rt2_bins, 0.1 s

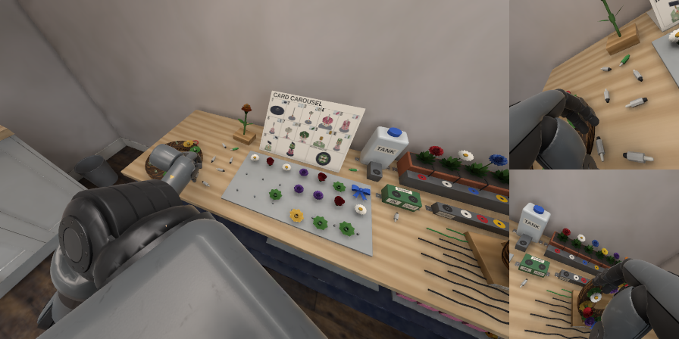R 520 -312 420, 0 0 -100, 100 0 0, 96, tips 17 -13 122, 29 106 123, 6 107 125, -18 107 121. L 253 559 86, 0 1 -100, -69 -72 -1, 63, tips 17 -7 124, 27 -86 124, 6 -86 124, -13 -40 66. Base. Head 45 50. Camera 104 54 648, 46 46 -76, 71 -71 0

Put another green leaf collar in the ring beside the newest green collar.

0 128 128 128 128 128 128 0 128 128 128 128 128 128 128 128 128 128 128 128 138 113 129 126 128 117 87 128 128 128 128 128 128 128 128 128 128 128 128 128 128 128 128 128
